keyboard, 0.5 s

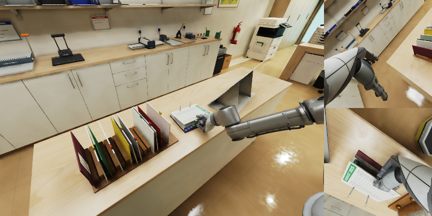R 214 537 590, -47 25 85, 12 97 -22, 0, tips 17 42 134, 18 60 135, 7 48 68, -12 46 60. L -574 210 158, 0 100 0, 25 0 -97, 104, tips 9 10 133, 25 -112 135, 6 -113 135, -11 -113 131. Base. Head -14 38. Camera 588, 0 62 79, 100 0 0

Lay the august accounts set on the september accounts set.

R> d9 f5 s18 k6 l3 thumb 0 1 -1 index 0 -1 -1 middle 0 -1 10 ring 1 -3 9
